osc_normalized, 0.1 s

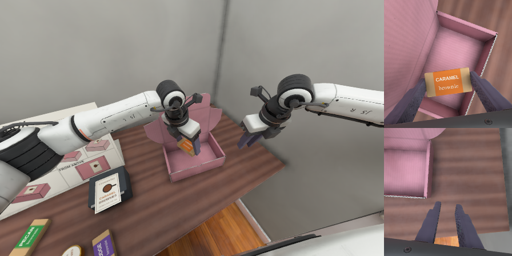R 420 -293 152, 24 3 -97, 3 -100 -2, 30. L 483 -79 128, 14 -18 -97, -81 -59 0, 89. Base. Head -13 43. Camera 151 -19 541, 71 -16 -68, -22 -97 0

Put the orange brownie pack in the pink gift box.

[0.000, 0.000, 0.000, 0.000, 0.000, 0.000, 0.54, 0.028, -0.118, -0.019, -0.005, -0.009, -0.225, -0.36, 0.000, 0.000, 0.000, 0.000, 0.000]
